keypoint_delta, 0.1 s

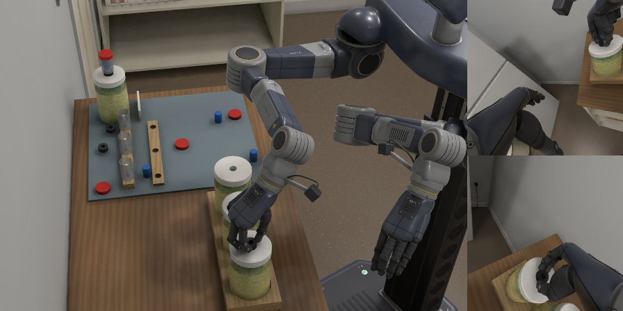R 34 1113 945, 0 100 0, -81 0 -59, 19, tips 13 27 124, 24 60 125, 6 64 125, -10 43 56, -22 41 51. L 320 1073 891, 0 100 0, 61 0 79, 96, tips 15 12 123, 21 -106 124, 4 -106 125, -13 -107 122, -28 -104 102. Base. Camera 2158, 0 67 74, 100 0 0

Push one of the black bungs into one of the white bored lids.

R500501500491500482508499516t502510498i499496499m500495498r500499500l500500500 L501501500 B500500500
